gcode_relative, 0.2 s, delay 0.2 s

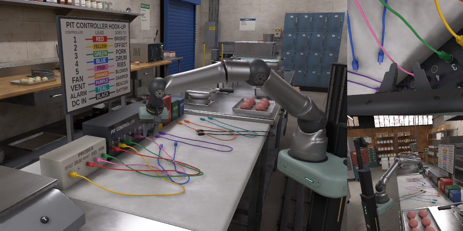R 700 -201 79, 2 -41 -91, 99 -12 8, 27. Camera 1083 930 478, -38 -89 -26, -92 39 1

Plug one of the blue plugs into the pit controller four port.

G91 G1 X-18.3 Y-4.9 Z-6.1 A0.0 B1.2 C-7.3 S26.8
